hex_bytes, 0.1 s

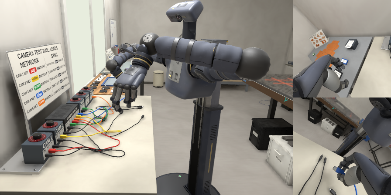R -109 421 1351, 1 100 6, 99 0 -13, 10, tips 15 35 124, 24 60 125, 6 59 125, -10 41 57, -22 41 52. L -70 243 652, -7 100 4, 56 0 83, 33, tips 15 -22 124, 23 -71 125, 6 -71 125, -10 -40 66, -22 -39 59. Base. Camera 544, 0 31 95, 100 -1 0

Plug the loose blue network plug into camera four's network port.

83B7677D7820809684FFF800800800800800800800800800800800800800800800800800800800800800A6B800800800800800800800800800800800800800800800800800800
